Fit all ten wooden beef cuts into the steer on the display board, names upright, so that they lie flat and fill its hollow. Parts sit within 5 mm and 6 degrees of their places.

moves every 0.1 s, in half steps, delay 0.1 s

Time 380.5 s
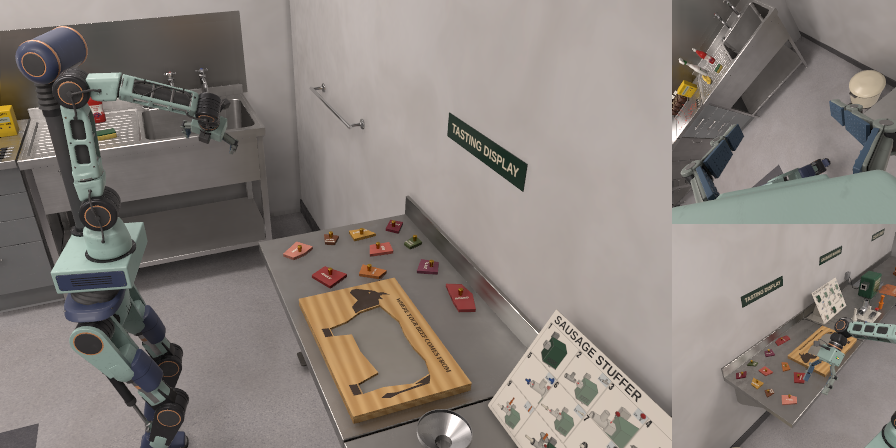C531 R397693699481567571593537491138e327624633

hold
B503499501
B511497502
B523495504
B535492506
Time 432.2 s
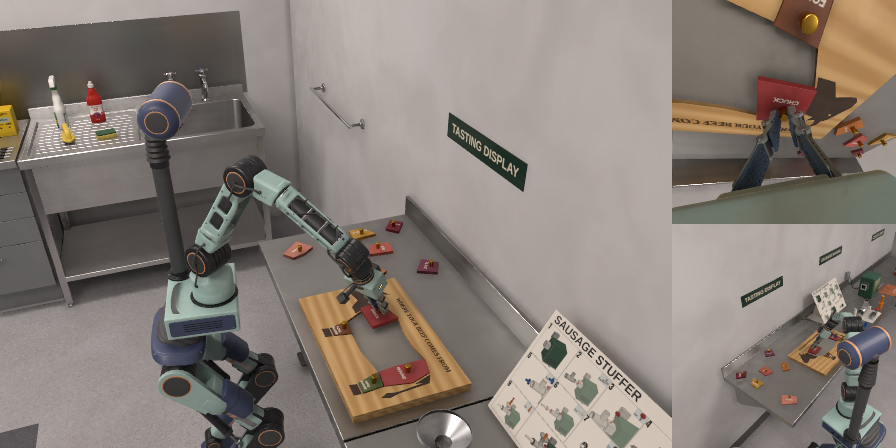C531 R528778588528588537422499562015e440676601

R501510503
hold
hold
R500500500
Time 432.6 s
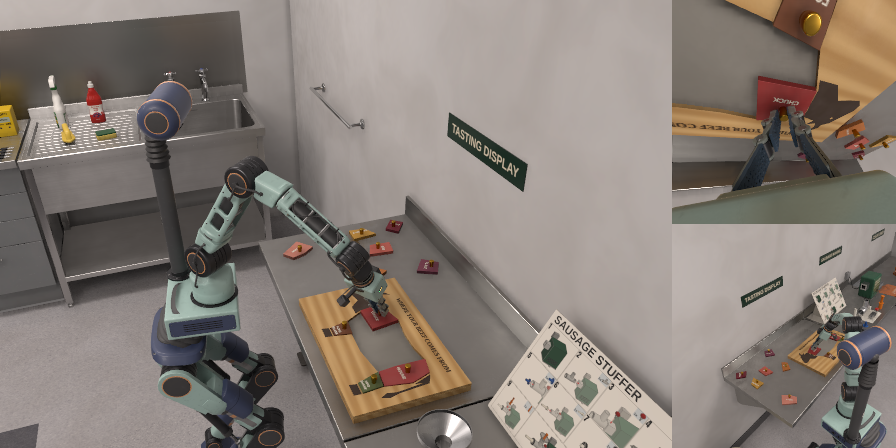C531 R528780588528588537422499562015e441676601

hold
hold
R500500500500500500519
hold
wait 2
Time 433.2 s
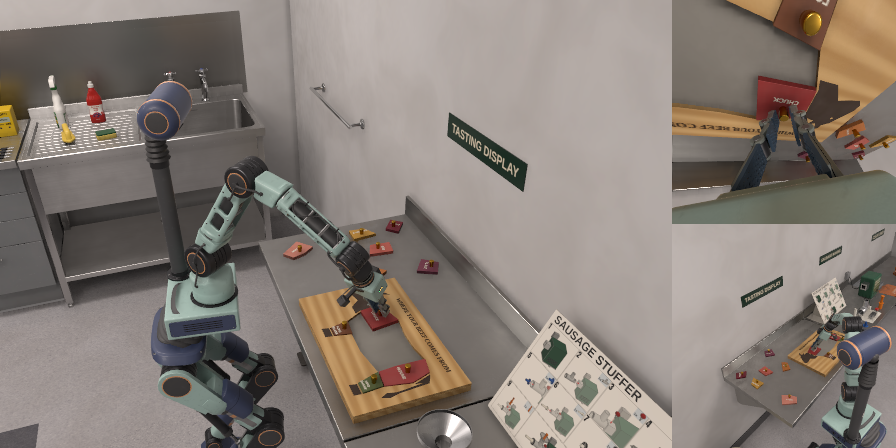C531 R528780588528588537422499562033e441676601

hold
hold
R500496500
R500488500
R500476504498502499500
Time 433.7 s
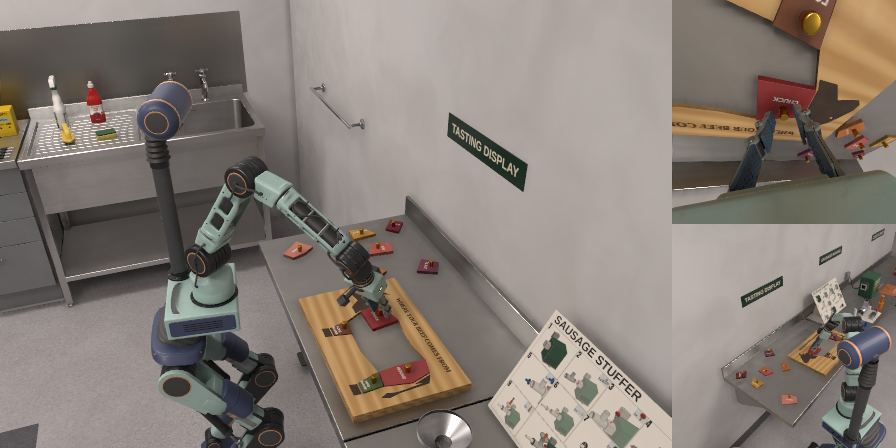C531 R528779588528588537422499562034e441676601

R500466512497504501500
R498458529495506504500
R496456548494510506500
R494460572493516508500
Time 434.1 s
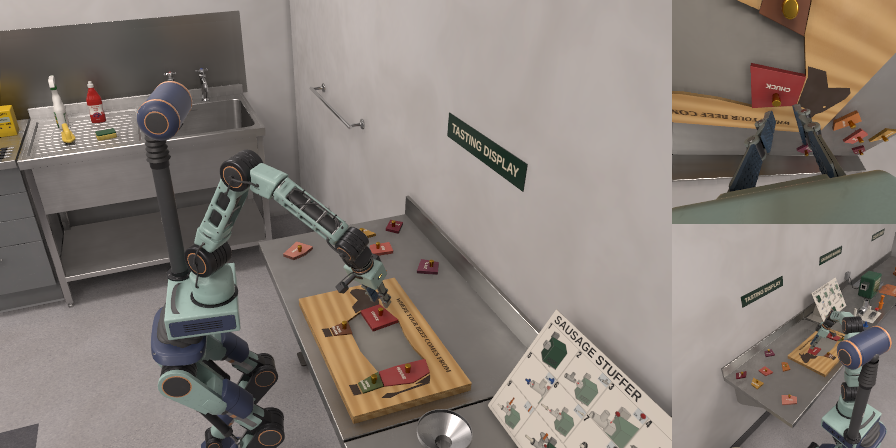C531 R528771593528590534424499565034e437673605

R492472587491522509500
R492484596491524509500
R492494604492524509500
R492498604493524512500
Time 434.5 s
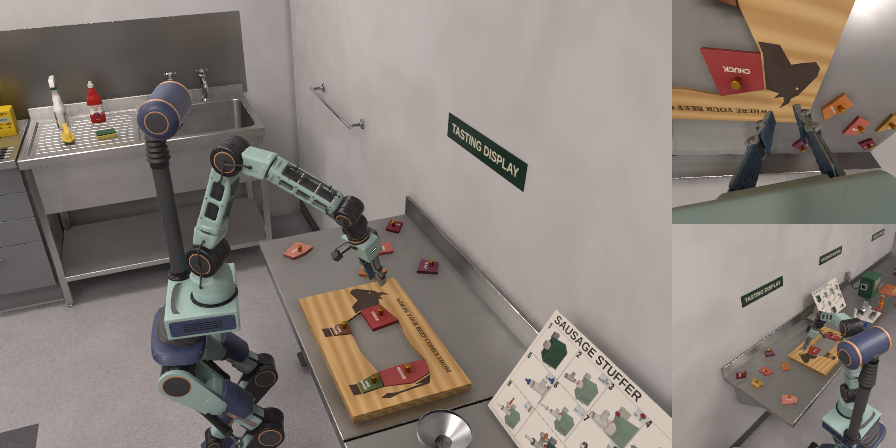C531 R527766612528593523436500577034e429668616

R492500604493526512500
R492500604494526510500
R491500605496526507500
R493500602499526506500
